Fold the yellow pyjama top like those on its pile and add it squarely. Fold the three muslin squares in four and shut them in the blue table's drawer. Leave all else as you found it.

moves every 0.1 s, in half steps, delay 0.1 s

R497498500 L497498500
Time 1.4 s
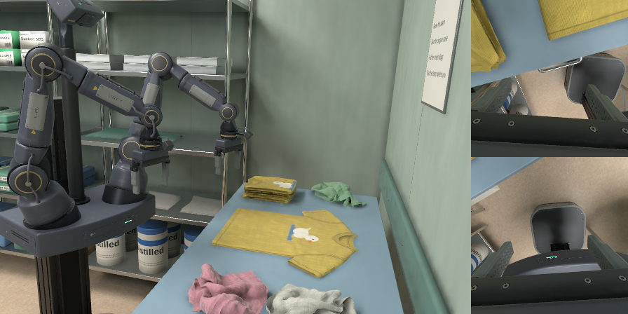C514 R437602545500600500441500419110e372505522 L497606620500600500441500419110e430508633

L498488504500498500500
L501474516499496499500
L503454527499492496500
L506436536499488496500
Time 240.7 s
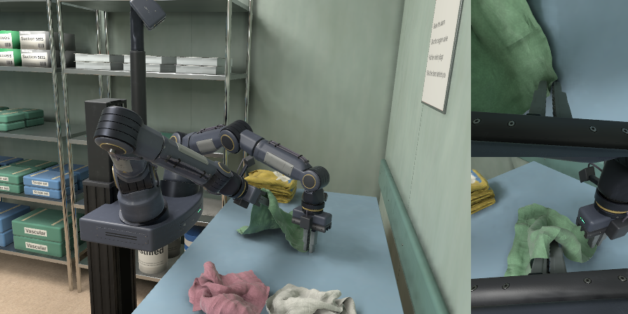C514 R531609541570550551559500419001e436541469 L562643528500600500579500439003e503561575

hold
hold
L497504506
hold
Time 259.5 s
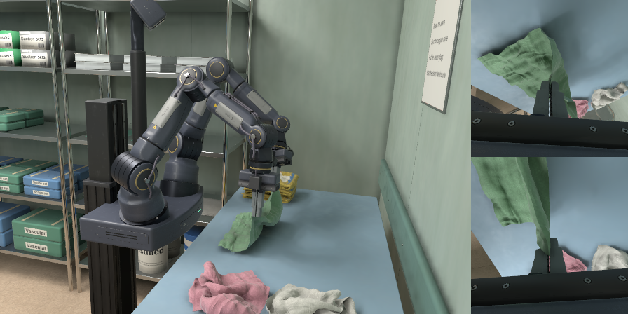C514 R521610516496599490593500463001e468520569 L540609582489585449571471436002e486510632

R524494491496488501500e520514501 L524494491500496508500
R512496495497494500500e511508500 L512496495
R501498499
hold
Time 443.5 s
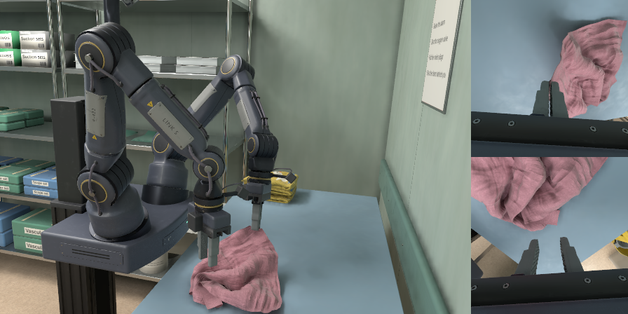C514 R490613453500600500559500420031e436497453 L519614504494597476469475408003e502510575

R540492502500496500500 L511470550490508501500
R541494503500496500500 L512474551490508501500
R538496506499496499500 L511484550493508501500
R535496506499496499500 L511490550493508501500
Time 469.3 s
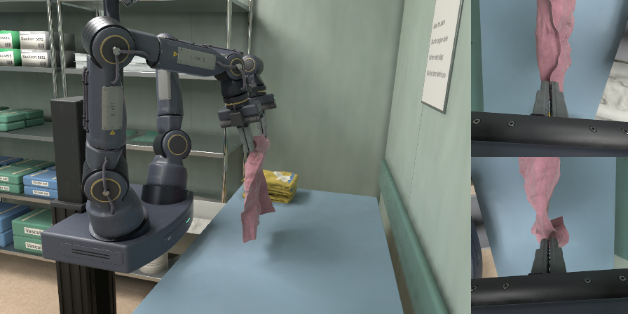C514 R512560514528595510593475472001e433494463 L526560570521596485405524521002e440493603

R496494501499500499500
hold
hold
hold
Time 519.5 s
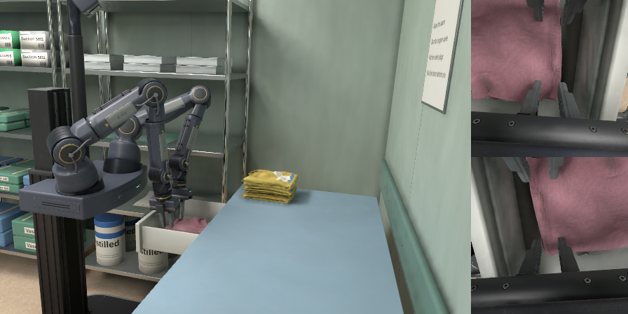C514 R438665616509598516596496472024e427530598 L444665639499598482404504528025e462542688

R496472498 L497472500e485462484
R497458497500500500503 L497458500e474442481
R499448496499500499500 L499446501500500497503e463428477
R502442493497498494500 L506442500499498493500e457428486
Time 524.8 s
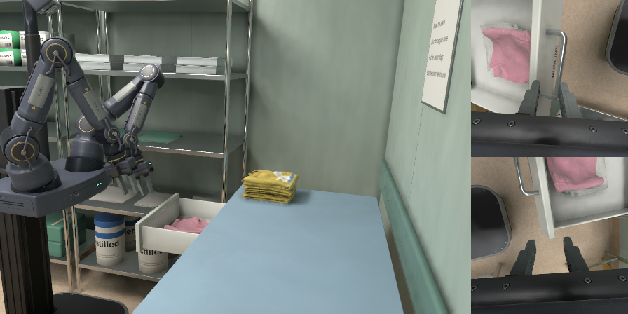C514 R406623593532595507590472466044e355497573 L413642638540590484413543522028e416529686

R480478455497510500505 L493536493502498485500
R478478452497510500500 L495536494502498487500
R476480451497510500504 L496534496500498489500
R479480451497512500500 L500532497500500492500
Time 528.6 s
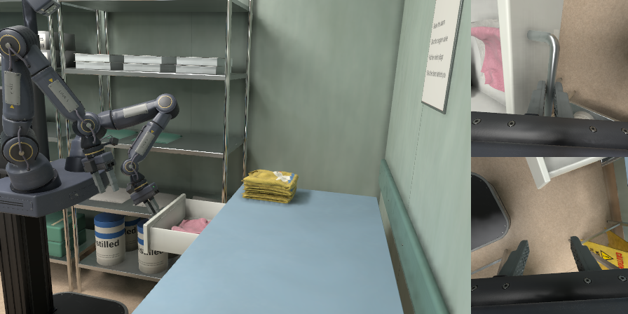C514 R397613567531595497582472450061e336493556 L426661632552584486418554522012e427552678

L559502484
L557502485
L559502484
L557502485
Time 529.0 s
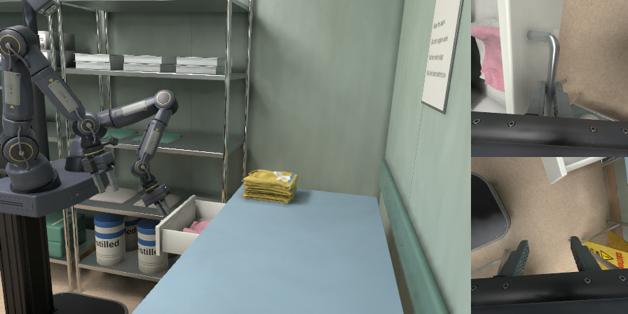C514 R397613567531595497582472450061e336493556 L438661629552585486418553522012e426548677

L557502485
L559502484
L557502485
L557502485
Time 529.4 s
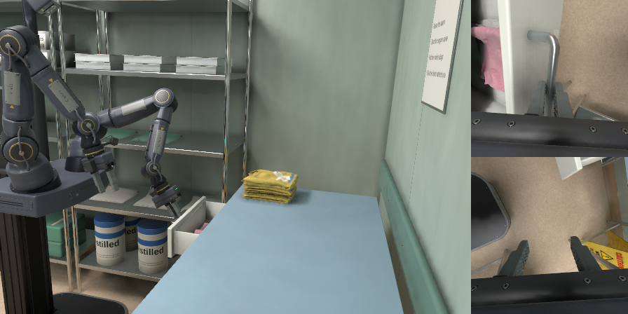C514 R397613567531595497582472450061e336493556 L450661626552585486418553522012e426546675

L557502485
L559502484
L557502485
L556502487
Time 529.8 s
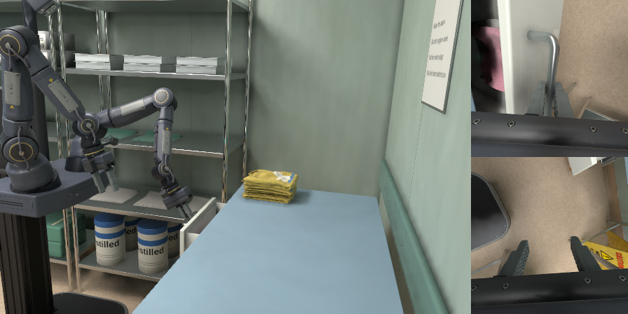C514 R397613567531595497582472450061e336493556 L463661622552585486418553522012e426545671

L557502485
L557502485
L553502486
L546502490
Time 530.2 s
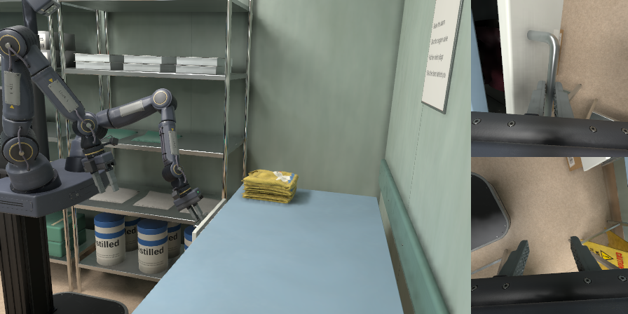C514 R397613567531595497582472450061e336493556 L473661619552585486418553522012e426545667

L539502492
L534502493
L526502495
hold
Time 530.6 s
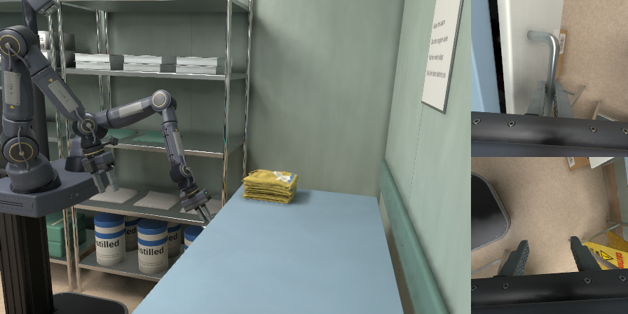C514 R397613567531595497582472450061e336493556 L480661618552584486418554521012e426546662

hold
hold
L506500500
L510500499
L514500498
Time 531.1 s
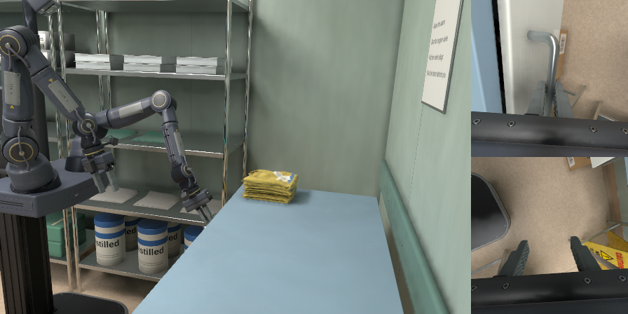C514 R397613567531595497582472450061e336493556 L481661617552584486418554521012e426547661

L514500498
L514500498
L513500499
L513500499
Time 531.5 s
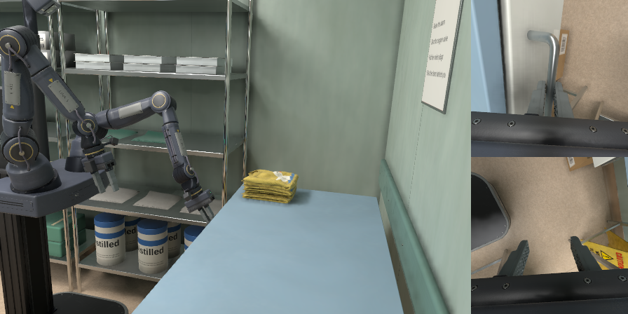C514 R397613567531595497582472450061e336493556 L483661617552584486418554521012e426547660

L513500499
L511500500
L510500499
L510500499
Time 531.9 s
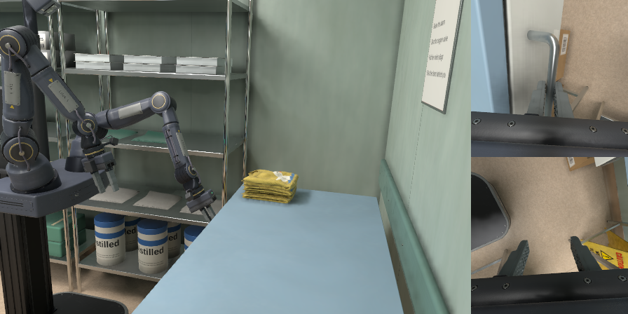C514 R397613567531595497582472450061e336493556 L485661616552584486418554521012e426547659

L508500500
L508500500
L508500500
L510500499
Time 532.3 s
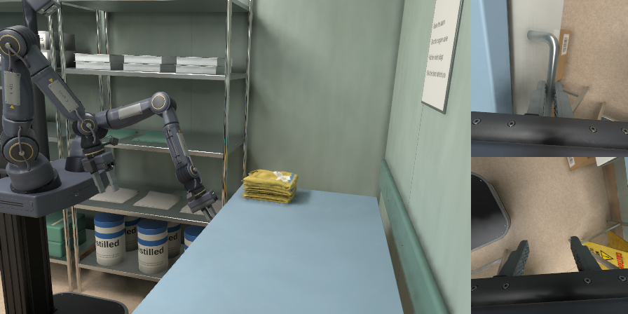C514 R397613567531595497582472450061e336493556 L486661616552584486418554521012e426548658

L513500499
L500500500500500500500
L500500503
hold
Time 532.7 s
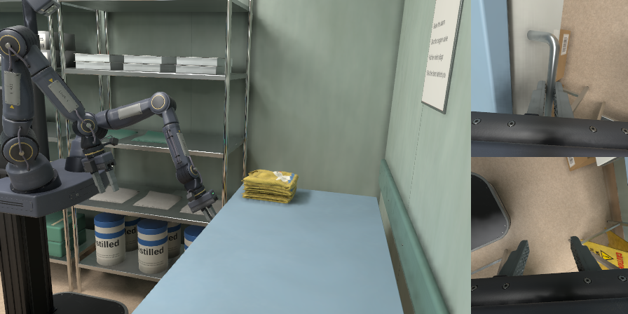C514 R397613567531595497582472450061e336493556 L486661616552584486418554521012e426548658

hold
hold
hold
L501500501500500497516
hold
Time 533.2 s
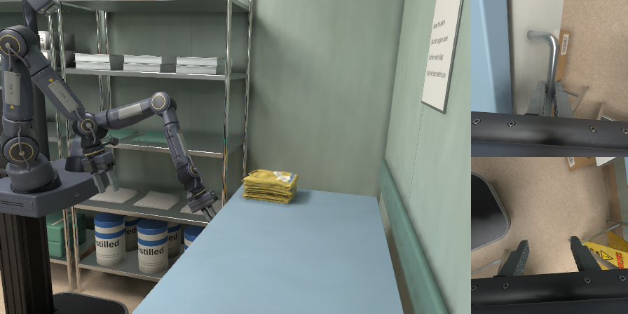C514 R397613567531595497582472450061e336493556 L486661616552584486418553521012e426548658

hold
hold
hold
hold
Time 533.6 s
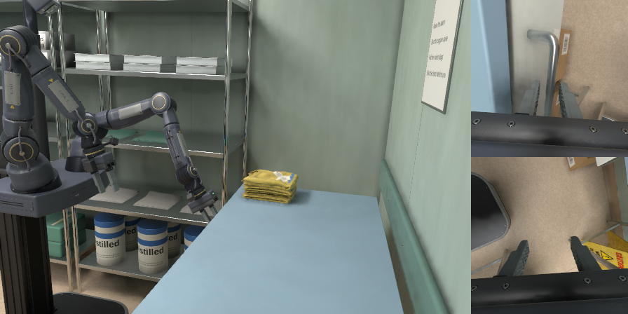C514 R397613567531595497582472450061e336493556 L487662616552584486419554521028e426548658

hold
L493490501
L484476504
L476460506
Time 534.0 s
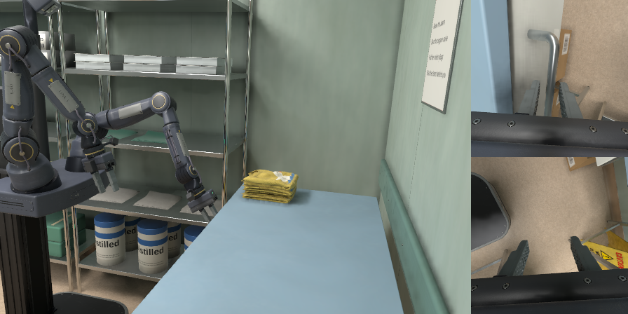C514 R397613567531595497582472450061e336493556 L485659616553584486419554521028e426546659

L466450510500500500506
L456444514499498501500
L453448519498496504511
L448450523498494507500
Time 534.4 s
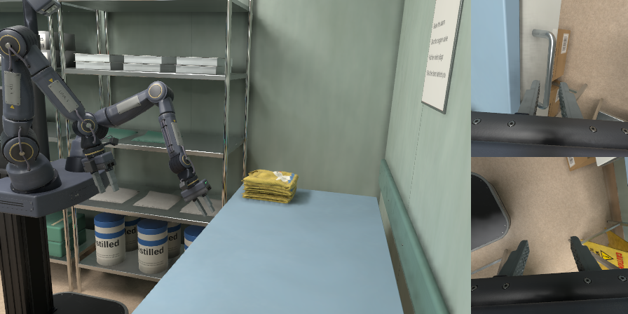C514 R397613567531595497582472450061e336493556 L478649619552584486418554520030e422537663

L447454525500494508507
L447454528498494507500
L447456528498494507504
L447456528497492508500
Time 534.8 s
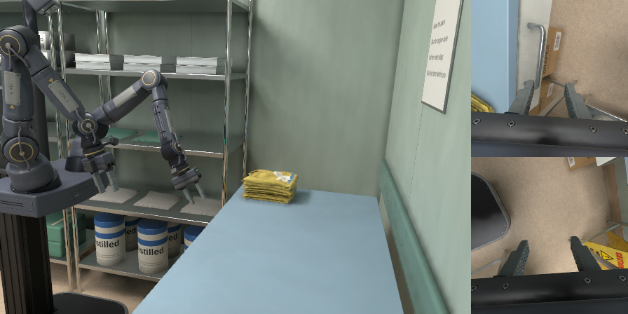C514 R397613567531595497582472450061e336493556 L467639624548587487415550516049e415525668

L447454528495490510503
L447454528494490511500
L445456526494490511504
L447456528494488511500
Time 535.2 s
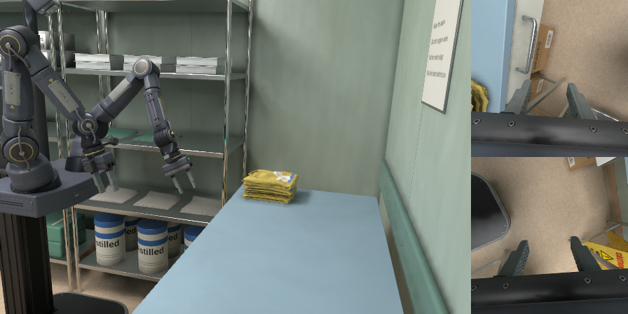C514 R397613567531595497582472450061e336493556 L456629630543589487411544508056e406514674

L447458528495488513503
L447458528495488513500
L448458529494490511500
L454462527495490510500
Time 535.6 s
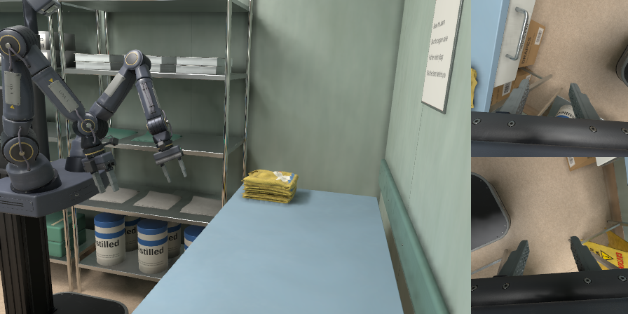C514 R397613567531595497582472450061e336493556 L444620636536592487407536498059e395506683

L464472520495492507500
L477484510498496504500
L490494504
L497498500
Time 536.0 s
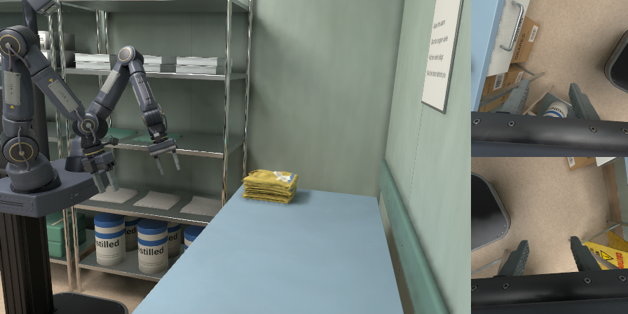C514 R397613567531595497582472450061e336493556 L438615639533593486406532493059e386502689

hold
hold
hold
hold
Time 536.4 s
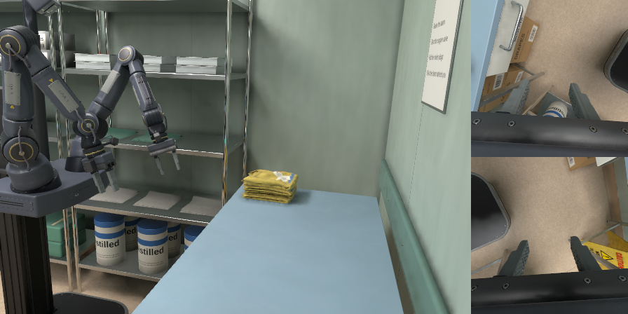C514 R397613567531595497582472450061e336493556 L438615639533593486406532493059e385502689

L499500501
hold
hold
hold
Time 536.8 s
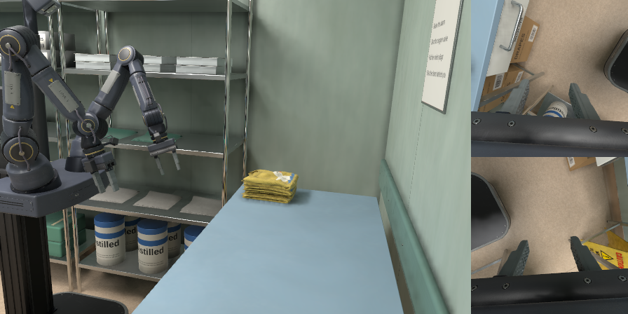C514 R397613567531595497582472450061e336493556 L438615639533593486406532493059e385502689

done
